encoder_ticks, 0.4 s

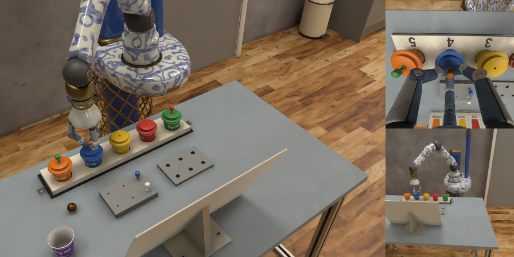R joints 49 35 0 95 0 49 -110, 385 -373 104, 0 -1 -100, 48 88 -1, 8, tips 0 -12 144, 10 6 144, -11 6 144. Torso joints 582. Base. Camera 1257 -663 949, -59 46 -66, 59 81 4
2604,2448,2048,3131,2046,2609,795,8,0,-12,144,10,6,144,-11,6,144,582,0,0,2048

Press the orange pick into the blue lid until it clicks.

2605,2442,2048,3129,2046,2620,794,23,0,12,128,-20,-12,117,19,-12,118,581,0,0,2048
